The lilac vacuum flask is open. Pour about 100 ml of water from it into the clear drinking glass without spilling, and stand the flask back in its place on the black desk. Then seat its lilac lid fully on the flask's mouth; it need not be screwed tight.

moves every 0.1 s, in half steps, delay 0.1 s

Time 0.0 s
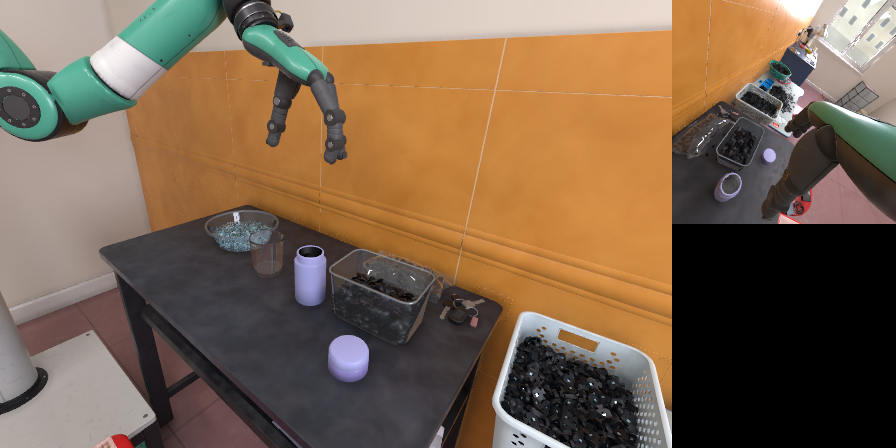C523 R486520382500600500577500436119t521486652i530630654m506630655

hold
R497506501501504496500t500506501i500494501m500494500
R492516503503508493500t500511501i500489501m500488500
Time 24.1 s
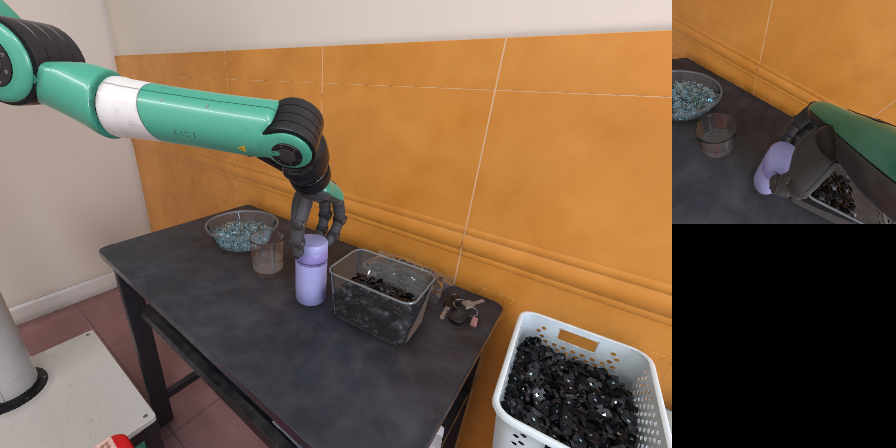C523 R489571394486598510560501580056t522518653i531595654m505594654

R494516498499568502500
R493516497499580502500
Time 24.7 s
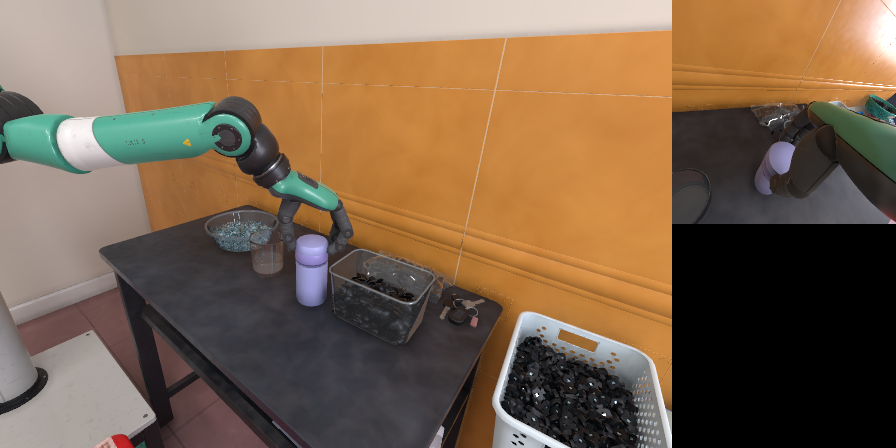C523 R489571393499598518600501498056t522518653i531595654m505594654

R492516499497582501500
R492516499497582501500
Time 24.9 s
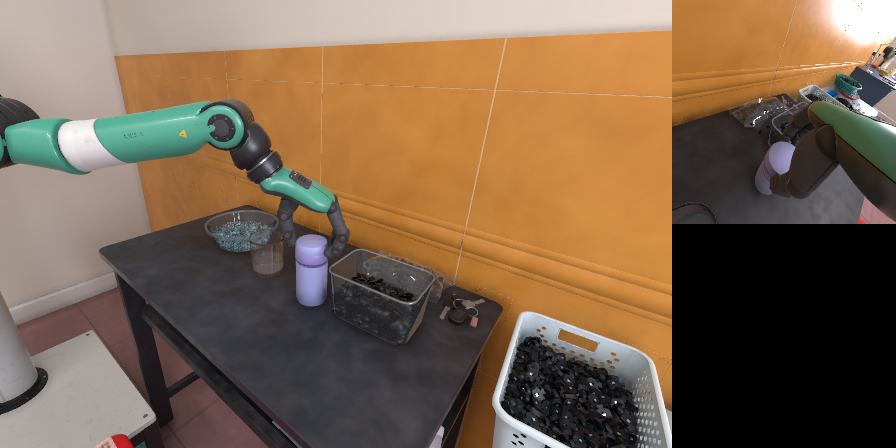C523 R489571393505598518594501467056t522518653i531595654m505594654

R492516499499582502500
R492516499499586504500
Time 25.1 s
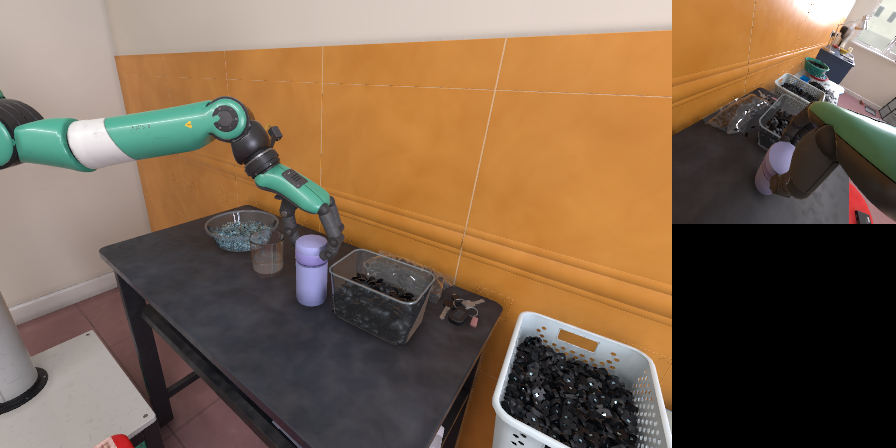C523 R489571393511598516580501440056t522518653i531595654m505594654

R493516502499588504500
R493516502499588504500
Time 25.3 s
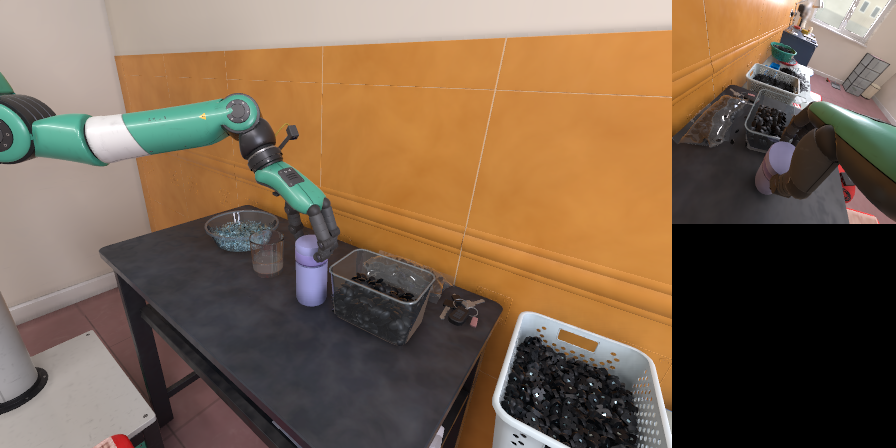C523 R489571393515598512555501417056t522518653i531594654m505594654

R491516501499586504500
R492516503499584504500
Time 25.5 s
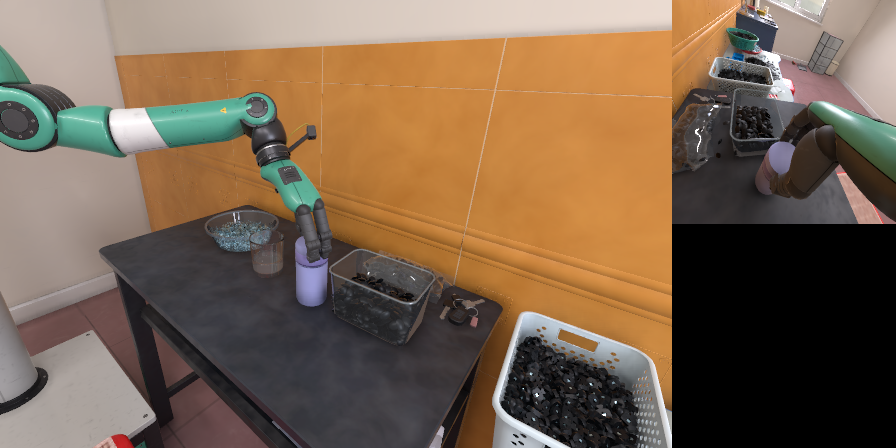C523 R489571393518598508533502406056t522518653i531594654m505594654

R493516502500580504500
R493516502500566504500
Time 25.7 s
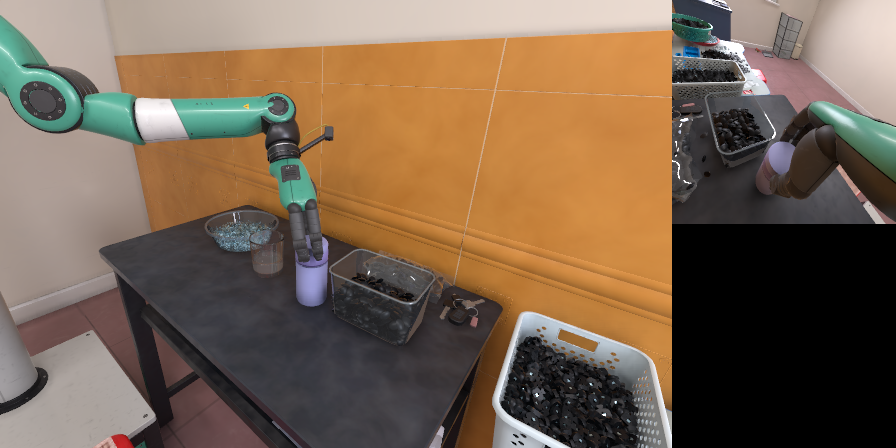C523 R489571393519598501495502400056t521518653i531594654m505594654

R493516502500552504500
R493514502500538504500
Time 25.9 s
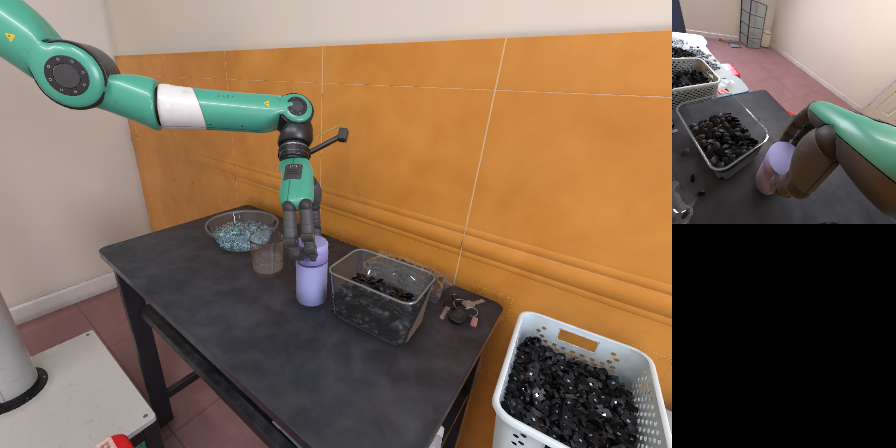C523 R489571393519598497479501402056t522518653i531594654m505594654

R494514500501520503500
hold
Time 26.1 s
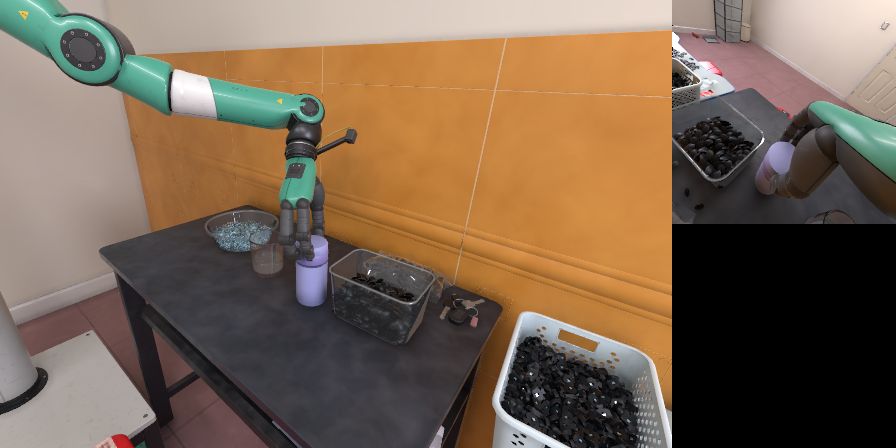C523 R489571393518598495467501406056t522518653i531594654m505594654

R492514499501502503500
hold
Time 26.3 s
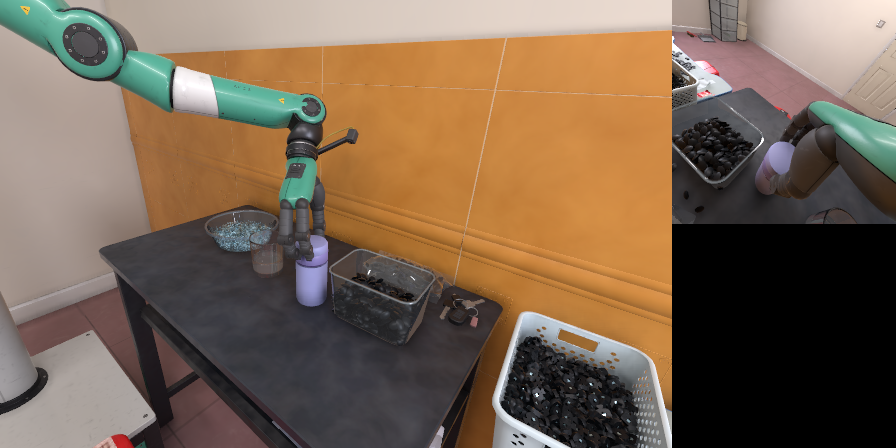C523 R489571393518598495467501406056t522518653i531594654m505594654

hold
R494508500t501522497i499487498m500493499
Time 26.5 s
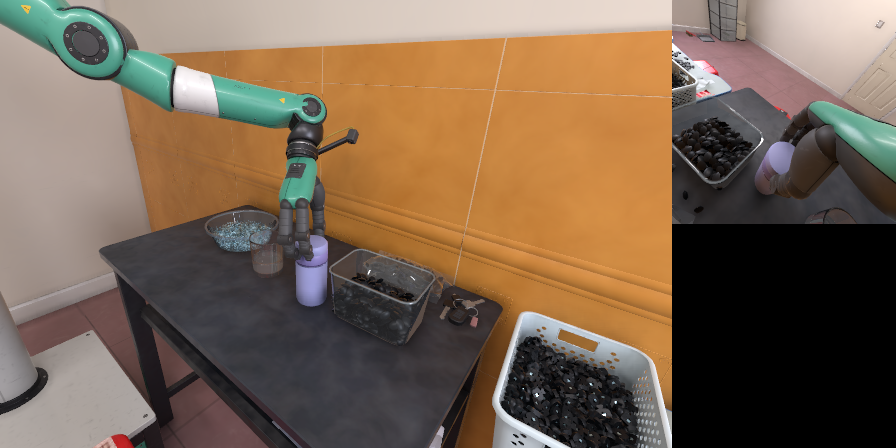C523 R488571393518598495467501406056t522518653i531594654m505594654

R494502500t500505500i500497500m500498500
R494500498t500499500i500501500m500501500
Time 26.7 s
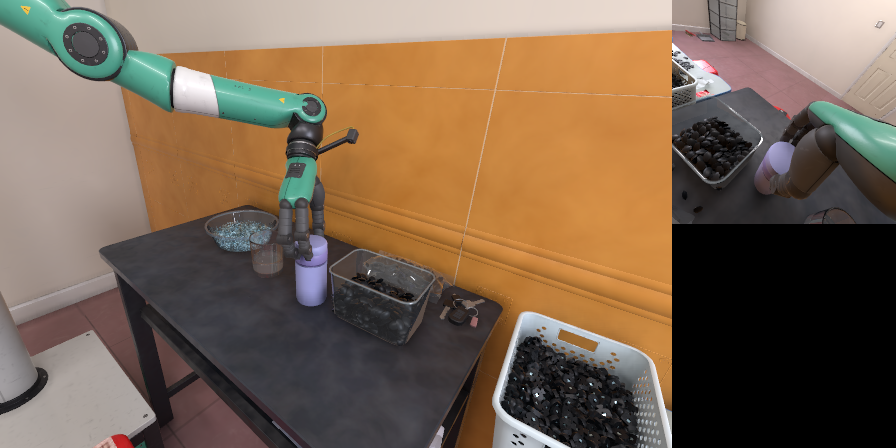C523 R488571393517598495467501406057t522517653i530595654m505594654

R496502499t500499500i500501500
Rt500499500i500502500m500502500
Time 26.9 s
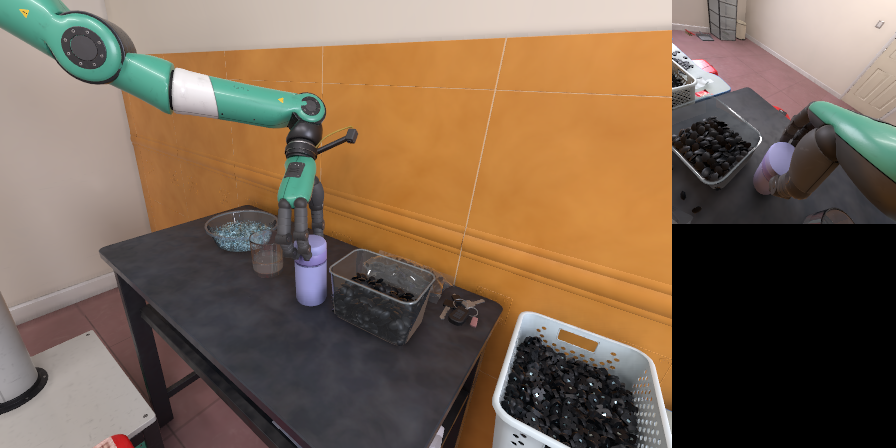C523 R488571393517598495466501406060t522515653i531596654m505595654

R500500500t500498500i500502500m500503500
R500490500501500498500t500495500i500507500m500507500
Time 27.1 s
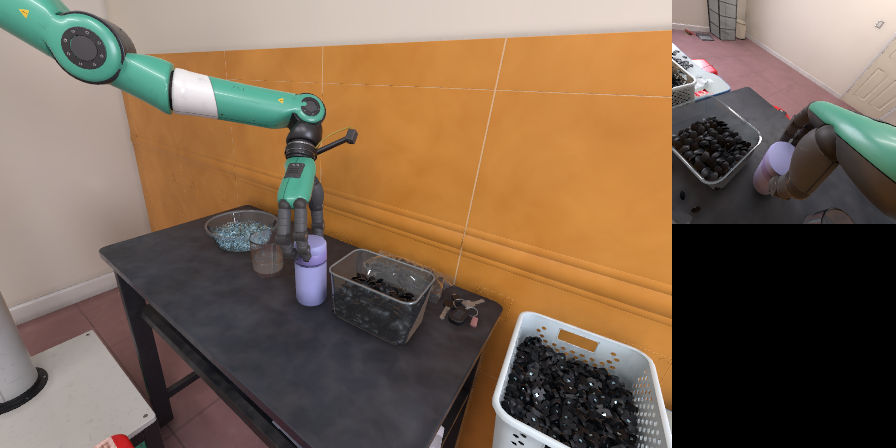C523 R488571393517598495466501406061t522514653i531597655m505596654

R500474500t499489500i499512500m500512500
R496452500501500492500t499487500i499514500m500515500
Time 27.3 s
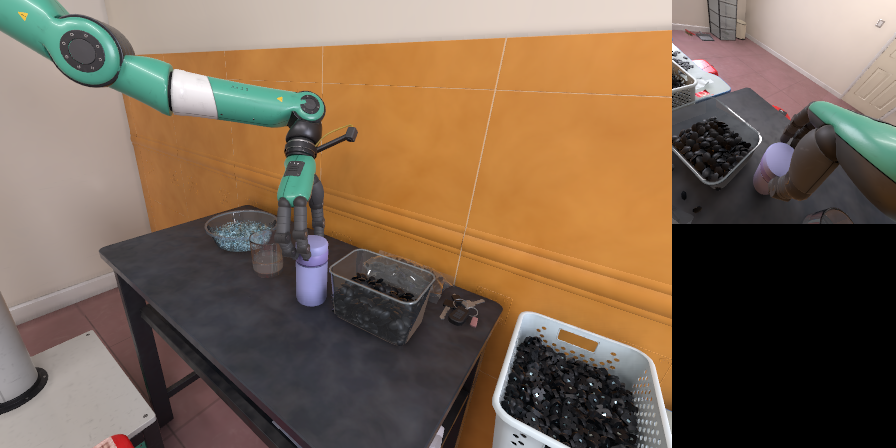C523 R488570393518598496466502406068t522512653i531601655m505600654

R492432499501500487500t500492500
R482422497500500485500t500498500
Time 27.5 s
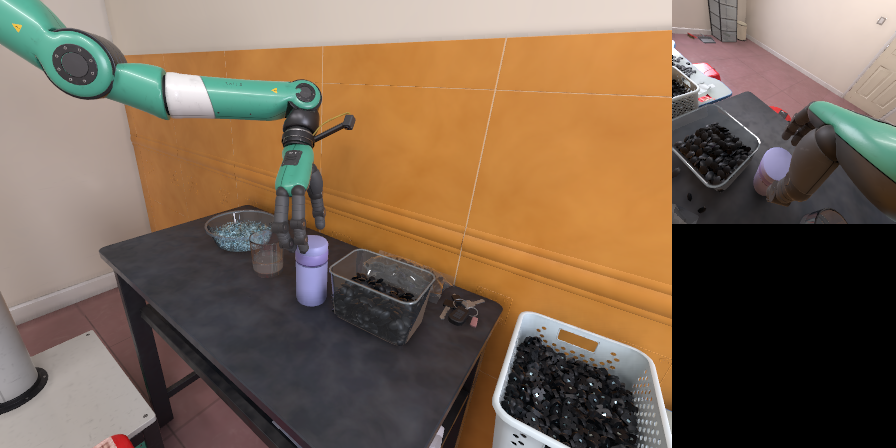C523 R487561393523597496467504406089t521502653i530612655m505612654

R477422497500500483500
R477438499501500486500m501500500
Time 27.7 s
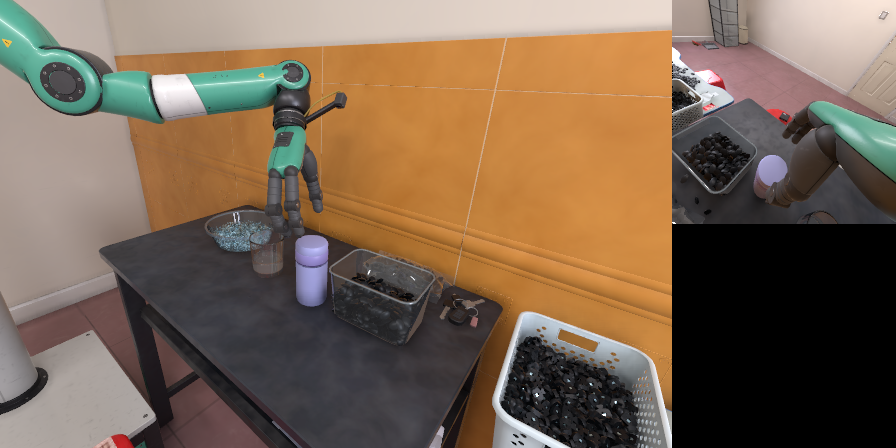C523 R485552392529596497467507406090t521502653i530613655m505613654

R483460500500500489500
R491480501
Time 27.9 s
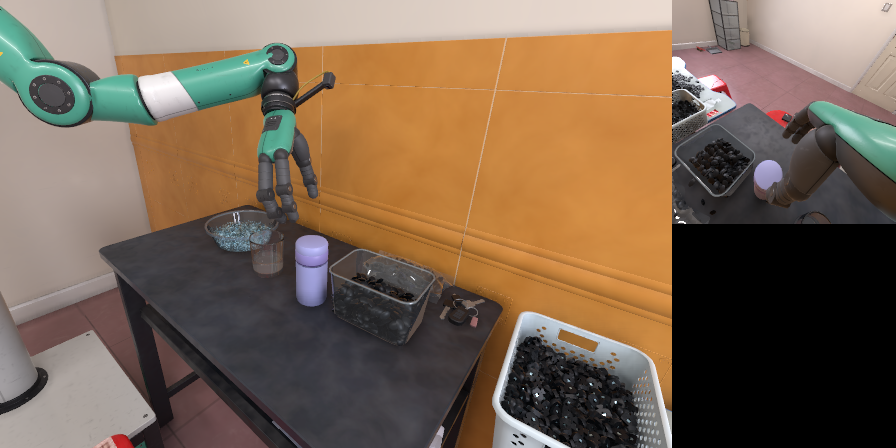C523 R483548392533594497467508406090t521502653i530613655m506613654

hold
hold
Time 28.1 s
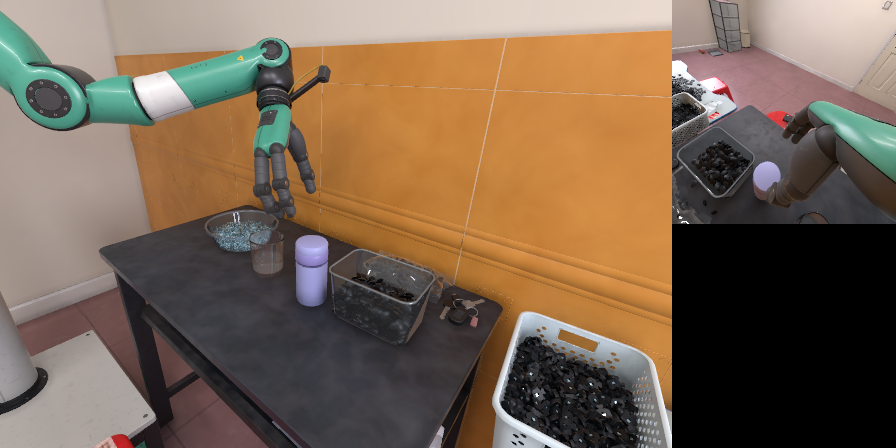C523 R482546392534594497468509406090t521502653i530613655m506613654

hold
hold
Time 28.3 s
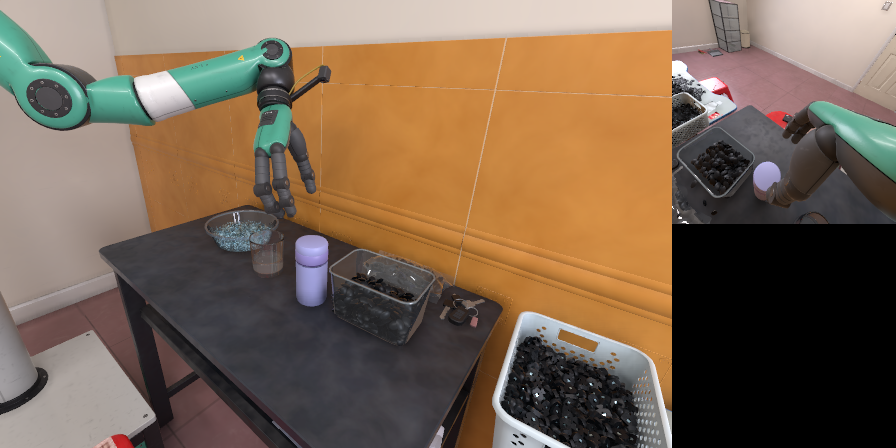C523 R482546392534594497468508406090t521502653i530613655m506613654

hold
hold
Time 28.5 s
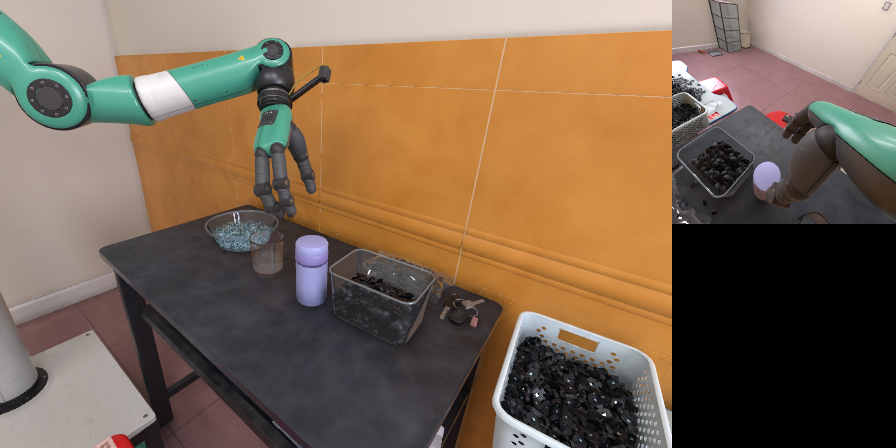C523 R482546392534594497468508406090t521502653i530613655m506613654

hold
hold
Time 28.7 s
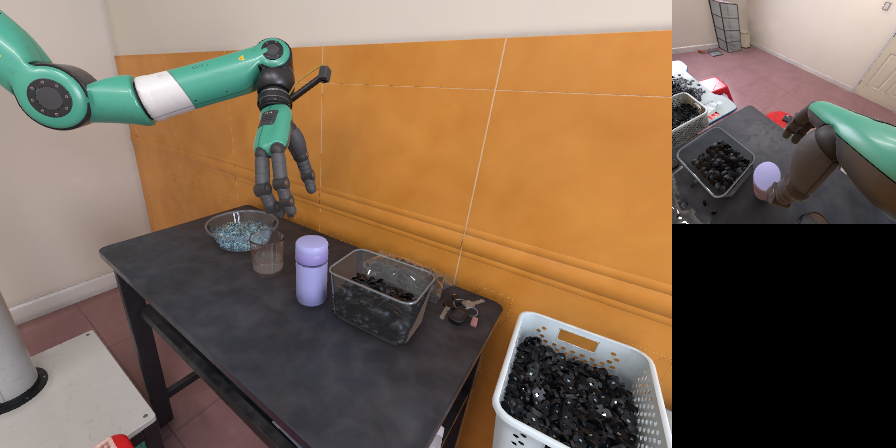C523 R482546392534594497468508406090t521502653i530613655m506613654

hold
hold
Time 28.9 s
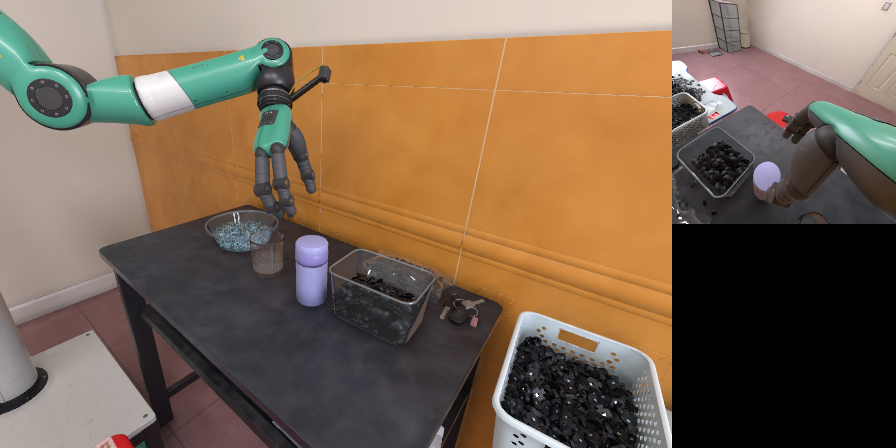C523 R482546392534594497468508406090t521502653i530613655m506613654

hold
hold
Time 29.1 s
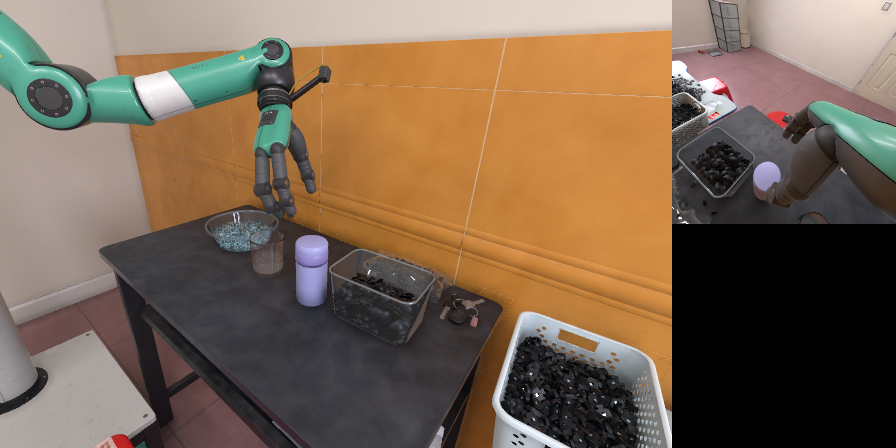C523 R482546392534594497468508406090t521502653i530613655m506613654

hold
hold
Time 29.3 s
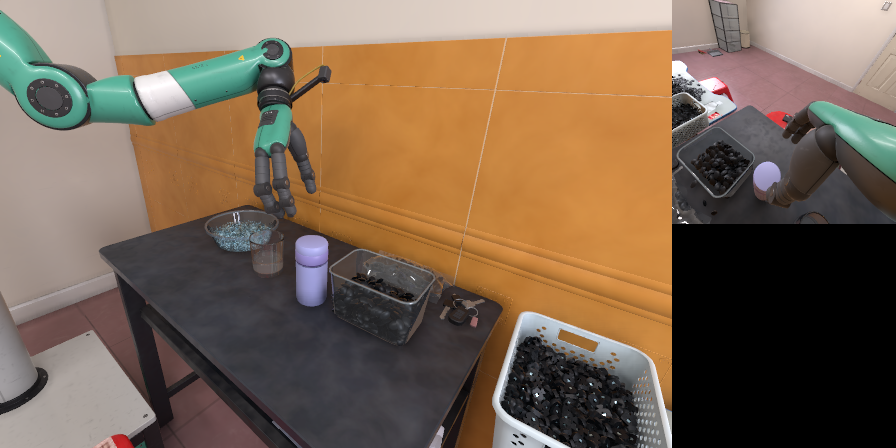C523 R482546392534594497468508406090t521502653i530613655m506613654

hold
hold
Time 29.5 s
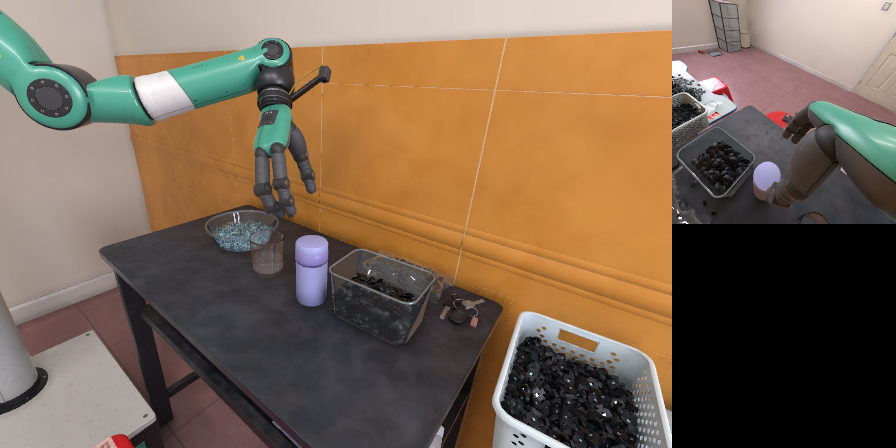C523 R482546392534594497468508406090t521502653i530613655m506613654

done
